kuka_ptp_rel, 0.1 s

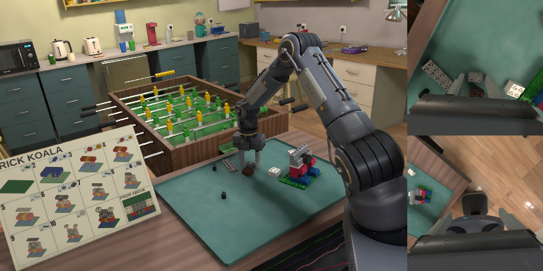R joints 91 -42 96 82 22 95 8, 376 -34 380, 0 0 -100, 0 -100 0, 110. L joints 19 44 -36 82 13 46 -61, 425 531 23, 0 0 -100, -16 -99 0, 48. Torso joints 572. Base. Camera -637 341 642, 86 29 -41, 28 -96 -10

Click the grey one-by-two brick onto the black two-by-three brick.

L: PTP_REL {A1 -0.25, A2 0.05, A3 -0.20, A4 0.13, A5 -0.16, A6 -0.11, A7 0.22}
L: GRIP(9.6)
